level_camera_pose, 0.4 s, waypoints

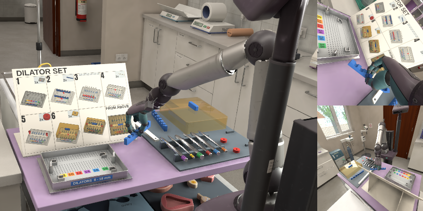R -27 607 1272, 5 99 12, -92 0 40, 7, tips 15 36 124, 24 59 125, 6 58 125, -11 42 56, -22 41 51. Base. Camera 679, 3 36 93, 100 -8 0
R493652568505599512408500540007t500500500i500500500m500500500r500500500l500500500 B500500500

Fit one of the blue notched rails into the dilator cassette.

R460652547509599508438499578000t502514495i499493498m500493497l501500501
